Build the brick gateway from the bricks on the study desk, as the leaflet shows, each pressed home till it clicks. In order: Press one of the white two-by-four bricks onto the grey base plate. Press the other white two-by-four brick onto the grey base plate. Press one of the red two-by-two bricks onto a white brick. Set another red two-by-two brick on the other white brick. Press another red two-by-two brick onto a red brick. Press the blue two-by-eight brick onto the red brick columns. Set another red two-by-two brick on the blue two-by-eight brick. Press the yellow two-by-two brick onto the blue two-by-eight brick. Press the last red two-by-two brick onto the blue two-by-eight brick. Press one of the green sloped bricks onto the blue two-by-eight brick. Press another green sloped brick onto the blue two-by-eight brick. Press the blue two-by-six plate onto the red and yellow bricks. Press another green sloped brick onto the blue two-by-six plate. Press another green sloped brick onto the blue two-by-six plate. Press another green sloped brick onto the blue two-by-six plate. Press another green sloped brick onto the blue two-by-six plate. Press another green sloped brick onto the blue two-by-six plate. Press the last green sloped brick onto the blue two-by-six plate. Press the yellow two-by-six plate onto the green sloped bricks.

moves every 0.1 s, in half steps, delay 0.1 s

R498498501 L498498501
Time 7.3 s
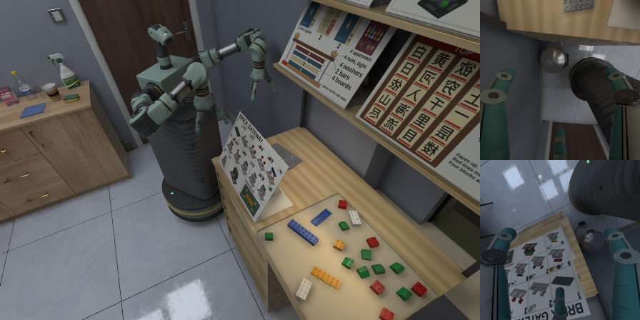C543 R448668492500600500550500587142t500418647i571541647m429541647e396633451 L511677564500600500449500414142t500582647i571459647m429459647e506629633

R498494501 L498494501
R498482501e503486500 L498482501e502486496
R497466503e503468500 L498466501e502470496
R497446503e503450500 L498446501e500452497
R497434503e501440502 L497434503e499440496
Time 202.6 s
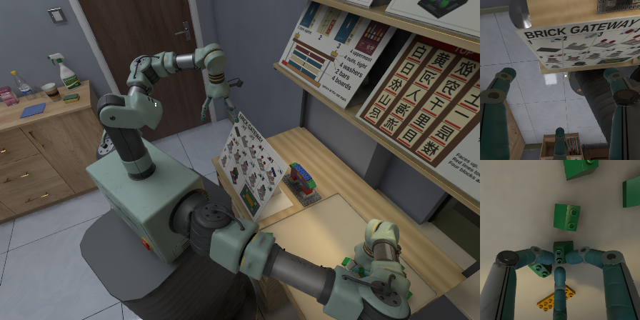C543 R583727344500600500469500405018t500483632i515508633m486508633e548638289 L466649481500600500575500434142t500582647i571459647m429459647e397601489

Rt500504500i495497500m504498500
Rt500504500i495497500m504497500
Rt500504500i495497500m504497500
Rt500504500i495497500m504497500
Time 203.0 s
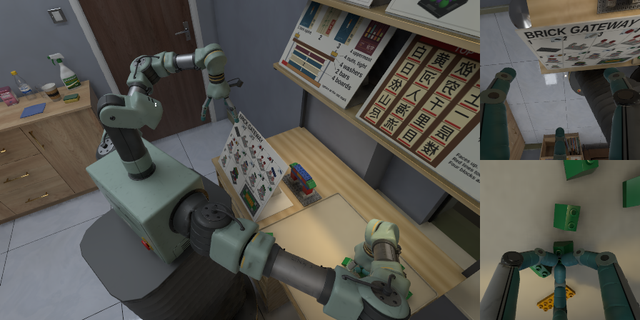C543 R583727344500600500469500405006t500488632i509505633m490505633e548638289 L466649481500600500575500434142t500582647i571459647m429459647e397601489

Rt500501500i499499499m501500500
Rt500502498i497498496m503498497
Rt500503497i495497495m505497495
hold
Rm506497496
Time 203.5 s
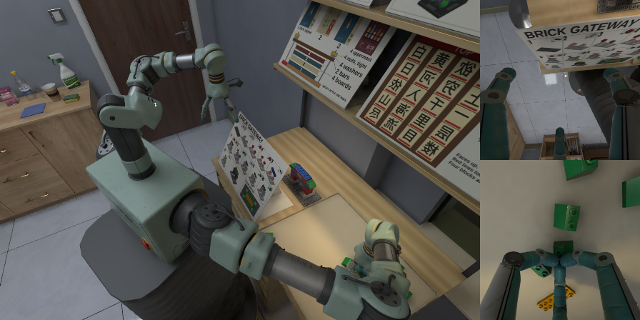C543 R583727344500600500469500405004t500489632i508505632m491505633e548638289 L466649481500600500575500434142t500582647i571459647m429459647e397601490

R496494500t500504497i494497495
R496478500m506496495
R497458503
R490438520500496500500
R483430545500490500500
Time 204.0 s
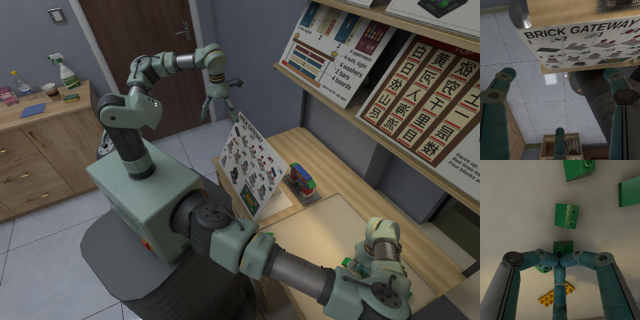C543 R583724344500600500469500405004t500489632i508505632m491505633e548637288 L466649481500600500575500434142t500582647i571459647m429459647e397601490

R469434585500474500500
R457444621500458500500
R449452648500440500500e545498605
R446456657500430500500
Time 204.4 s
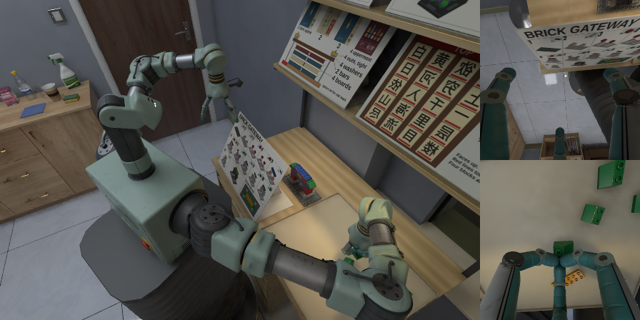C543 R578714358500600500484501401004t500489632i508505632m491505632e550636293 L466649480500600500575500434142t500582647i571459647m429459647e397601490

R445456659500420500500
R444456656500414500500
R444456656500408500500
R444456656500406500500
